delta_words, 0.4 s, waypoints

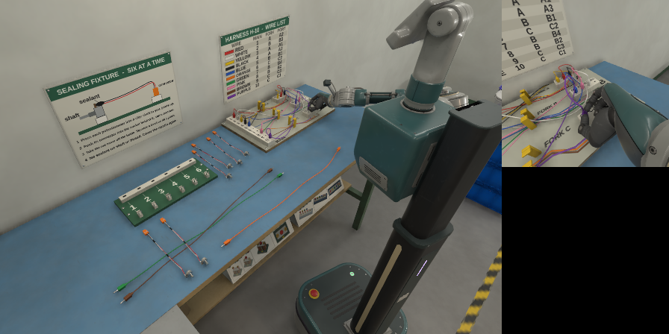R 265 748 1303, -70 70 13, 14 -4 99, 0, tips 17 36 106, 18 57 109, 7 45 62, -10 44 55, -22 42 50. Base. Camera 1608, -1 65 76, 100 1 0

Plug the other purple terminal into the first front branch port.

R down 4 near 1 tipaway 0 open 1t501509495i502489493m500500500r500500501l500500500 B500500500
